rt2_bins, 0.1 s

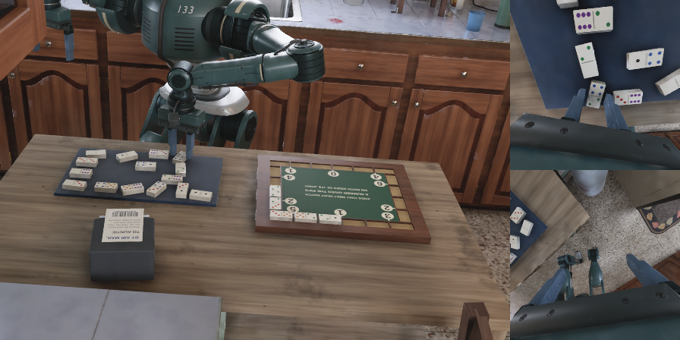R 364 -203 1063, 0 0 -100, 0 -100 0, 110. L 358 212 883, 0 0 -100, 15 -99 0, 35. Base. Camera 1523 1001 1647, -78 -38 -50, -48 88 7

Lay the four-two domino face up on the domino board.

0 128 128 128 128 128 128 0 128 128 127 128 128 128 174 128 128 128
